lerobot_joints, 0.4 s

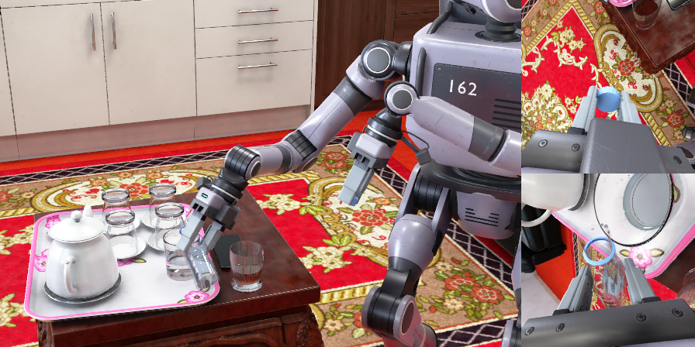R joints 15 35 1 93 20 -71 -67, 538 -480 106, 60 -25 -76, -71 27 -65, 46. L joints 73 -16 -63 72 -133 91 162, 465 -171 265, 34 -31 -89, -94 -1 -35, 32. Torso joints 187. Camera 1750 272 908, -82 -40 -41, -44 90 1
{"right_j1.pos": 15.5, "right_j2.pos": 35.3, "right_j3.pos": 0.8, "right_j4.pos": 93.2, "right_j5.pos": 19.6, "right_j6.pos": -71.0, "right_j7.pos": -67.2, "right_grip.pos": 49, "left_j1.pos": 73.3, "left_j2.pos": -16.1, "left_j3.pos": -62.6, "left_j4.pos": 71.6, "left_j5.pos": -132.8, "left_j6.pos": 90.7, "left_j7.pos": 162.0, "left_grip.pos": 34, "t1.pos": 186.8}

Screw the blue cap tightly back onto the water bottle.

{"right_j1.pos": 14.9, "right_j2.pos": 35.2, "right_j3.pos": 1.7, "right_j4.pos": 93.4, "right_j5.pos": 20.7, "right_j6.pos": -70.1, "right_j7.pos": -67.3, "right_grip.pos": 43, "left_j1.pos": 73.3, "left_j2.pos": -16.1, "left_j3.pos": -62.6, "left_j4.pos": 71.7, "left_j5.pos": -132.8, "left_j6.pos": 90.7, "left_j7.pos": 162.0, "left_grip.pos": 23, "t1.pos": 186.9}
